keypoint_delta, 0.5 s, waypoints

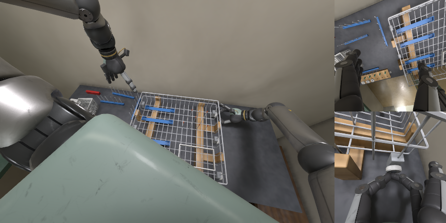R 352 682 385, -68 65 34, 16 -31 94, 0, tips 0 -6 140, 23 89 140, 0 8 143, -23 88 140. L -221 396 409, 0 100 0, 84 0 -54, 126, tips 0 76 145, 23 -74 147, 0 -74 147, -23 -74 147. Base. Camera 733, 0 85 53, 100 1 0

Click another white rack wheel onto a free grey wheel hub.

R517499498492501480497489514t500484505i500507495m500513503r500506495 L495501500501500500501500500 B500501502
